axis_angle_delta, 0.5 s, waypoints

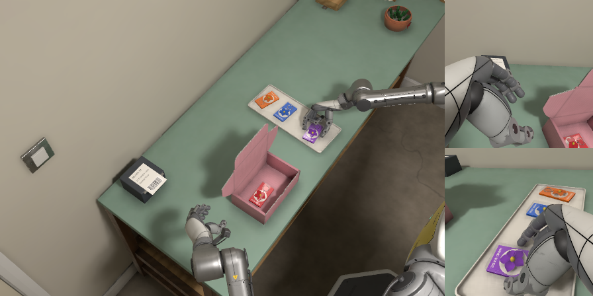R 624 -318 21, -8 62 -78, 100 8 -4, 35, tips 13 15 134, 16 87 136, 7 47 80, -11 44 72. L 642 269 218, 0 -74 -67, -100 -1 0, 48, tips 13 -19 134, 25 -83 135, 6 -83 135, -11 -84 131. Base. Camera 228 713 1500, 35 -43 -83, -79 -61 -3

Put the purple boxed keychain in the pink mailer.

right position: 0.0 0.0 0.5; rotation: -0.79 0.24 -0.56 0.1; gripper: 2.9; thumb: 0.1 0.2 0.0; index: 0.0 -0.6 0.0; middle: 0.0 0.0 0.0; ring: 0.0 0.0 0.0
left position: 0.0 0.1 0.0; rotation: -0.89 -0.45 -0.02 0.2; gripper: 4.8; thumb: 0.0 0.0 0.0; index: 0.0 0.0 0.1; middle: 0.0 0.0 0.0
base: 0.0 0.0 0.1
